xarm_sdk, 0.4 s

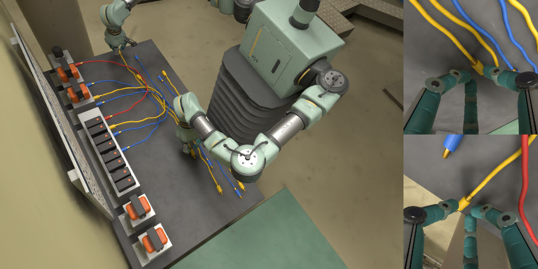R 466 -549 40, -4 -24 -97, 99 14 -7, 14, tips 0 -28 147, 7 5 147, -8 4 147. L 428 59 41, -1 23 -97, -97 25 7, 14, tips 0 28 147, 7 -4 147, -7 -4 147. Base. Camera 732 379 962, -36 -33 -87, -83 53 15
right.set_servo_cartesian([465.7, -549.0, 39.8, -175.8, 13.2, 99.3])
right.set_gripper_position(84)
right.move_thumb(0.0, -27.8, 146.9)
right.move_index(7.4, 4.6, 146.9)
right.move_middle(-7.5, 4.0, 147.0)
left.set_servo_cartesian([428.4, 59.4, 40.5, 176.0, 12.7, -105.5])
left.set_gripper_position(85)
left.move_thumb(0.0, 28.1, 146.8)
left.move_index(7.4, -4.4, 146.9)
left.move_middle(-7.4, -4.2, 147.0)
base.move(0.0, 0.0, 0.0)

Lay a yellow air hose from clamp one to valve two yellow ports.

right.set_servo_cartesian([464.1, -548.9, 18.5, -175.8, 13.1, 99.3])
right.set_gripper_position(82)
right.move_thumb(0.0, -28.0, 147.0)
right.move_index(6.8, 4.4, 146.7)
right.move_middle(-6.9, 3.7, 146.8)
left.set_servo_cartesian([423.4, 58.3, 19.0, 176.0, 12.7, -108.0])
left.set_gripper_position(79)
left.move_thumb(0.0, 27.5, 146.5)
left.move_index(6.8, -4.3, 146.7)
left.move_middle(-7.4, -3.9, 146.6)
base.move(0.0, 0.2, 0.0)
